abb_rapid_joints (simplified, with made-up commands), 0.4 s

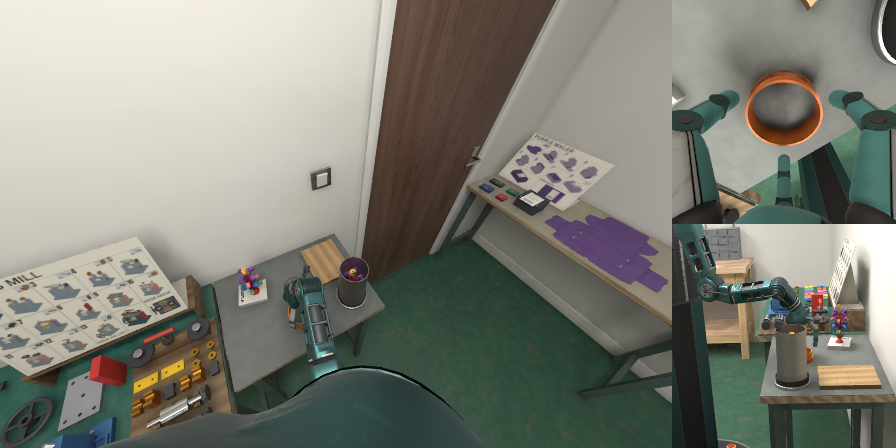R joints -35 8 90 21 -65 147, 391 265 60, -1 0 -100, -41 -91 1, 115, tips 0 -66 153, 57 33 153, -57 33 153. Torso joints 835. Base. Head 20 47. Camera 105 27 880, 64 23 -73, 34 -94 0
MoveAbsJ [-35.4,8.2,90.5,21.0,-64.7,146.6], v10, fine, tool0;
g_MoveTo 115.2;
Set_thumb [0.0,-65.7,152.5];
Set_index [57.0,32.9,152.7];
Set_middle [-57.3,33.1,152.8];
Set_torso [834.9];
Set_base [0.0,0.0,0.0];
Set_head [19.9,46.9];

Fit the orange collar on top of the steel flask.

MoveAbsJ [-35.5,8.0,84.9,22.1,-58.8,144.0], v80, fine, tool0;
g_MoveTo 110.5;
Set_thumb [0.0,-64.4,152.1];
Set_index [55.7,32.9,152.3];
Set_middle [-56.1,32.1,152.4];
Set_head [20.1,47.0];
